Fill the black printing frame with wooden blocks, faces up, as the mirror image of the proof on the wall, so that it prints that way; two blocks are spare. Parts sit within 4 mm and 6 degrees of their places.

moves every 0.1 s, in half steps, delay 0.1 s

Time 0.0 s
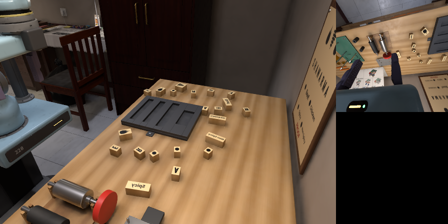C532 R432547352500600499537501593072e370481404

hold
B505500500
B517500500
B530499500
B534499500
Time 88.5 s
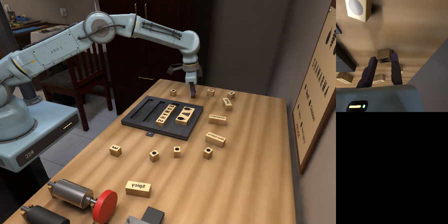C532 R526609461514599498513500599034e442539443

R500502500
hold
R500498500
R500482500
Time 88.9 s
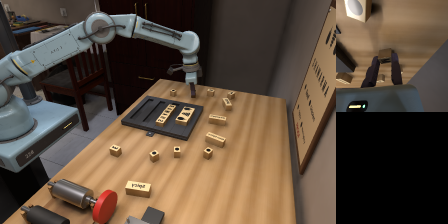C532 R526609462514599498512500599027e442539443

R500462498502504500500
R495444491502514500500
R490438481502530500500
R482454464504560500500
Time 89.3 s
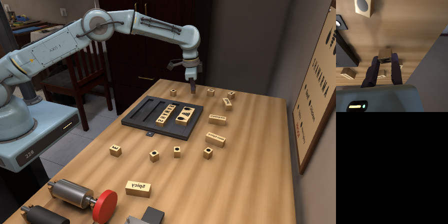C532 R526602461514599498517499599027e441536443

R474478449506588497500
R471494437506602495500e471458511
R466498431506610495500e470464517
R464500428505612493500
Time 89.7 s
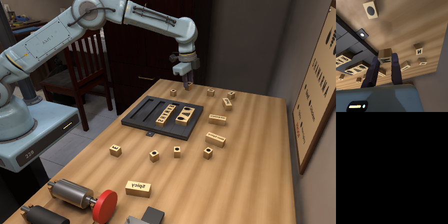C532 R521596451514599494568495573027e435526443

R463502426503612492500
R462506428501606492500
R460510434499598494500
R469510453499572494500
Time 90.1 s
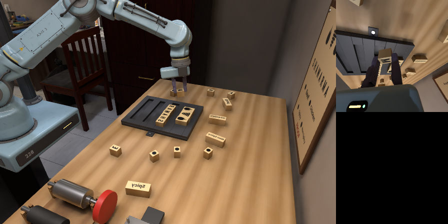C532 R513596435512598486599488499027e430521447

R481508470500546496500
R490502487500522500500
hold
R500500500498500500500
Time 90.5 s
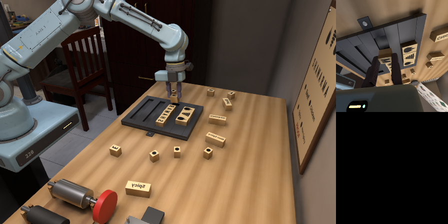C532 R508598427508598482591485462027e428520450

hold
hold
hold
hold
R500508500502498498500
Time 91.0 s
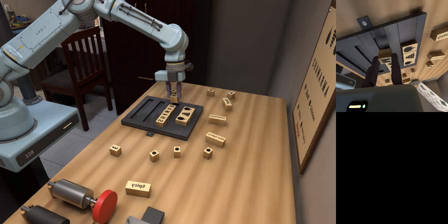C532 R508598427508598481591485462027e428521450

R500516500
R498518500500498500500
R498518500
R496516500
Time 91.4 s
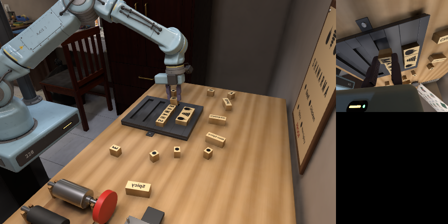C532 R508601427509598482592485463027e428521450

R496514500
R496512502
R496512502
R498512498505500508500
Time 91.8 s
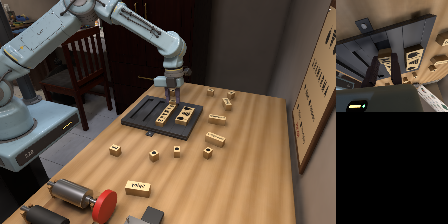C532 R507604428509598482592485463027e429522451

R502512496508500515500
R501514494508500519500
R502510498506500515500
R502504498
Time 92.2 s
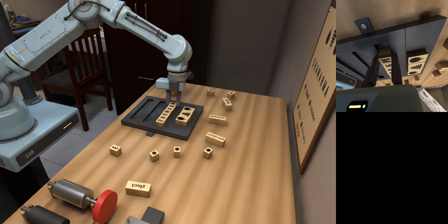C532 R507606427500599486593495463027e433525447

R502502500502500502500
hold
R500502500
R500502500500500500510
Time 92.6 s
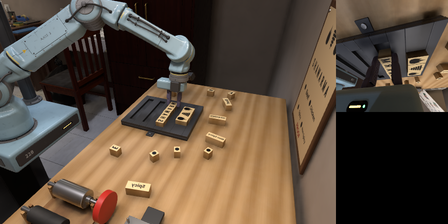C532 R507607427496599488593499462027e434527445

R500502500500500500507
hold
R500500500
hold
R504494500
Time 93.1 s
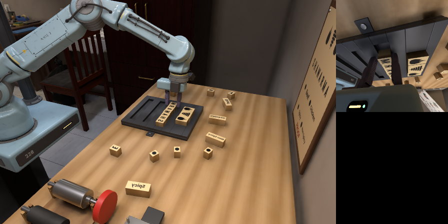C532 R507607427496599488593499463034e434527446

R506486499
R506476501
R509468507504504498500
R523474526515512492500
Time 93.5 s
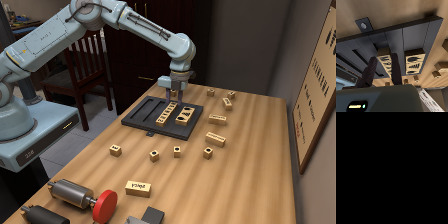C532 R508605427496599488593499462034e434526445

R543484545527518487500
R571492562538526480500
R590496570545532473500
R606498565547536467500
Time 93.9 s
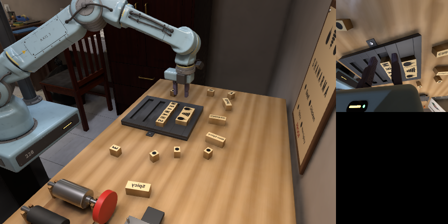C532 R517600436505600506587499450034e437528441

R615498558546536463500
R624500546544536459500
R628502532541536457500
R623508516538534458500
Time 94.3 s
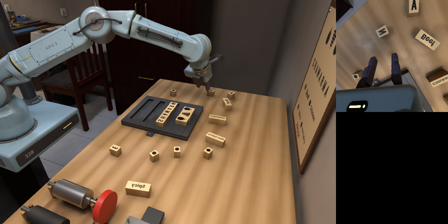C532 R541600448535588533570499429034e444538435

R613512505532532458500
R584512499522524467500
R552508496514516478500
R524502495507508487500
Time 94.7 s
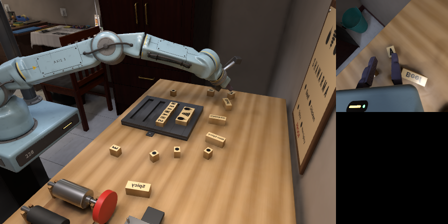C532 R564602451564566540552500415034e451554429

R508502499
hold
hold
hold
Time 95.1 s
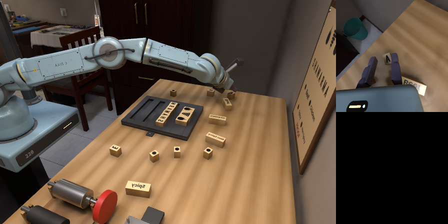C532 R567602450569561539549500413034e451557428

hold
R500512500
R500524500
R502532500
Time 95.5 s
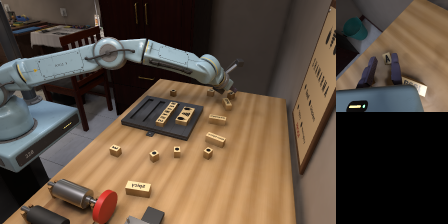C532 R567604450569561539550500413034e452557428

R502530500
R500520500
R500510500
hold
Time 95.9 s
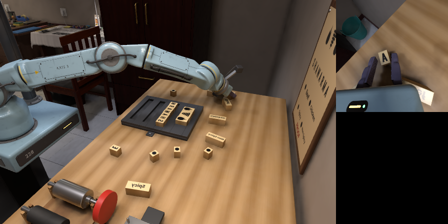C532 R567609450569561539549500413034e452560428

hold
hold
R500500500500500500477
hold
hold
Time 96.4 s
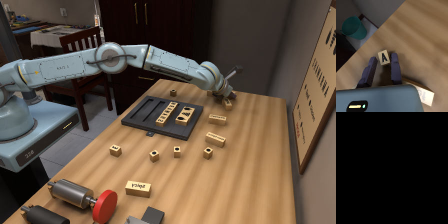C532 R567609450569561539549500413034e452561428

hold
hold
hold
R500490500
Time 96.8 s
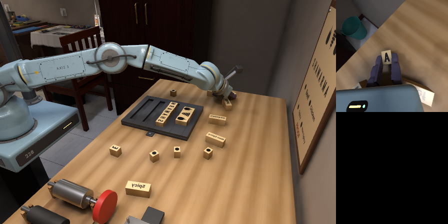C532 R567609450569561539549500413019e452561428

R500472500
R492452499500498500500
R480436500500492500500
R462442498500486500500
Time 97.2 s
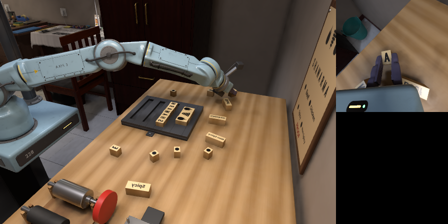C532 R567604450569561539550500413019e451557428

R439470495500478500500e473410489
R421492495500470500500
R407498494500464500500
R396504491500462502500
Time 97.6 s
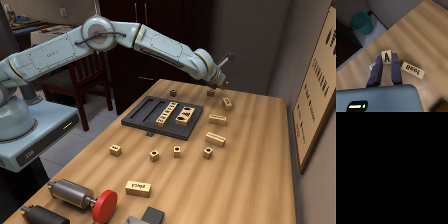C532 R557596449564561547560499420019e446538425

R392518490500460502500
R402532489500464502500
R422548489500472502500
R449552492500482500500
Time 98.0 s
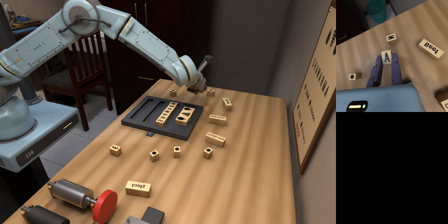C532 R533599447546561564581499442019e440525415

R475544495500490500500
R492528499
R498518500
R500512500
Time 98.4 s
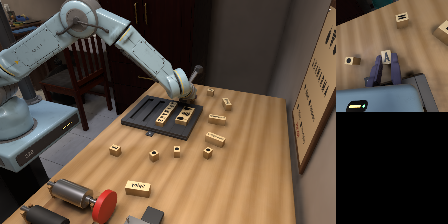C532 R526607446541561568586499449019e441526411

hold
hold
R500502500498500500510
R500502500498500500507
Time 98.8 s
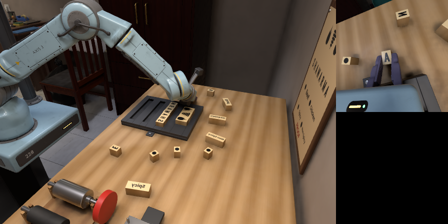C532 R526609446540561568586499449019e441527411

hold
hold
hold
R502494500
R504488498
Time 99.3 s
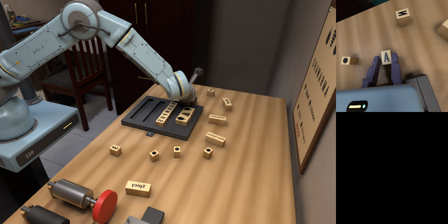C532 R526610446540562568586499449026e441527412

R504476498
R502464500
R493462507496492502500
R480470516491482505511
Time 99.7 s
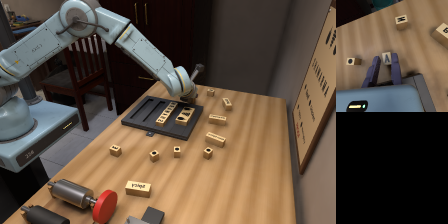C532 R526605446540562568586499449026e440525412

R463484528481462508500
R446494538469444512500
R441504529461432510500
R445504516456424505500
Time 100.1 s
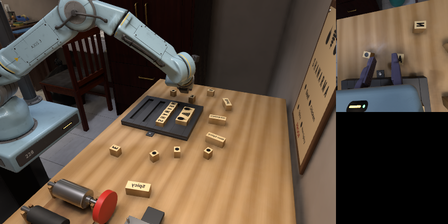C532 R519600451519573566597499474037e438522417

R464506500454420499500
R483504492453420493500
R506506485456422485500
R528508485459422478500
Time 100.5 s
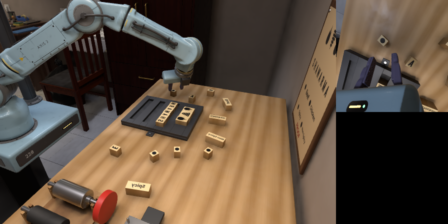C532 R511601452491589544597499524037e440527426

R549512490463426476500
R564514497467430474500
R557512504477446476500
R539508506488464483500
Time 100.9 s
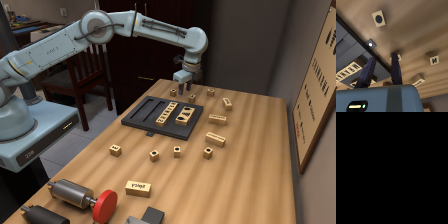C532 R520603450493600507565500576037e444538433

R523504504495480491500
hold
hold
hold
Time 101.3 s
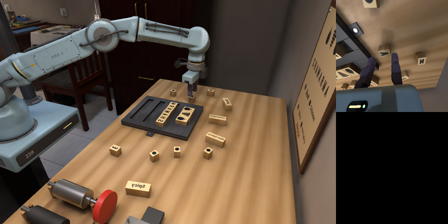C532 R526604451500600500550500586037e446543435

hold
R500510500500502500500
R498522500500504498500
R498528500
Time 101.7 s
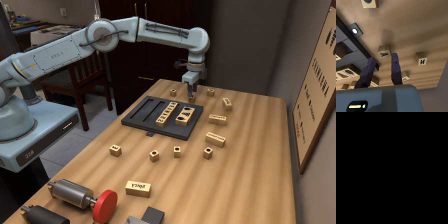C532 R526605451501600500551499586037e446543435

R498524502
R500516500
R500508500500500500482
hold
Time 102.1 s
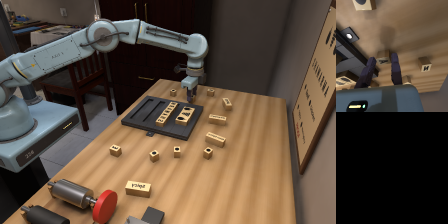C532 R525609451501600500552499586037e446543435

hold
hold
R500496500
R500482500
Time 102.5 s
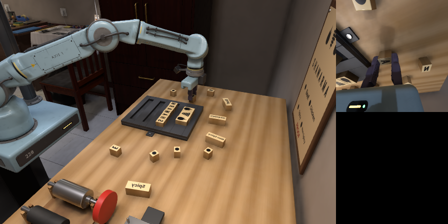C532 R525610451501600500552499585027e446543435

R500462500500502500500
R494444497500514500490
R487440491502532498500
R476456483506558495500
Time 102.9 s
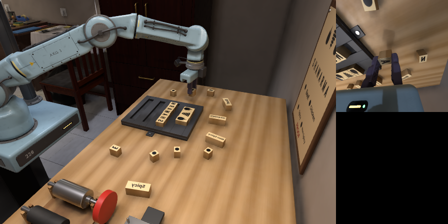C532 R525602450501600500556499583027e445540435

R469480473506582495500e457428509
R464496464505594493500
R463500458503600492500
R462502450503602490500
